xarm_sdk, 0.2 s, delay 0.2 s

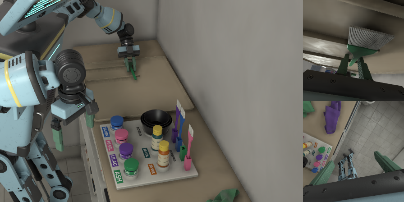R 340 -439 441, 0 0 -100, -42 -91 0, 110. L 302 604 20, 28 -64 -71, 92 40 1, 25. Base. Camera 644 -1296 1194, -10 81 -58, 99 15 4
right.set_servo_cartesian([340.2, -439.0, 441.1, 179.9, 0.0, -24.9])
right.set_gripper_position(850)
left.set_servo_cartesian([302.1, 604.3, 19.6, 179.3, 44.4, 112.9])
left.set_gripper_position(193)
base.move(0.0, 0.0, 0.0)

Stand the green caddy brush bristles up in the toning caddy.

right.set_servo_cartesian([340.4, -438.7, 440.9, 179.9, 0.0, -25.0])
left.set_servo_cartesian([302.0, 604.4, 15.6, 179.2, 44.4, 112.9])
left.set_gripper_position(59)
base.move(-0.1, -0.2, 0.0)
